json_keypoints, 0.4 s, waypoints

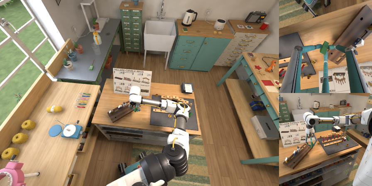R 530 -202 138, 0 0 -100, 97 26 0, 17, tips 0 -20 200, 10 7 199, -10 7 199. Base. Camera 54 -25 1175, 51 -23 -83, -40 -91 1
{"arm": {"points": [530.3, -202.0, 258.3, 512.0, -206.9, 138.4, 547.5, -197.4, 138.2], "thumb": [0.0, -20.2, 199.8], "index": [10.1, 6.8, 198.8], "middle": [-10.0, 6.8, 199.0]}, "base": [0.0, 0.0, 0.000]}

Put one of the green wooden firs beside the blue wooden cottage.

{"arm": {"points": [625.8, -64.1, 246.5, 615.7, -66.8, 126.5, 636.9, -62.5, 126.6], "thumb": [0.0, -13.4, 198.2], "index": [9.5, 3.1, 198.0], "middle": [-9.5, 3.1, 198.3]}, "base": [0.1, 0.1, 0.000]}
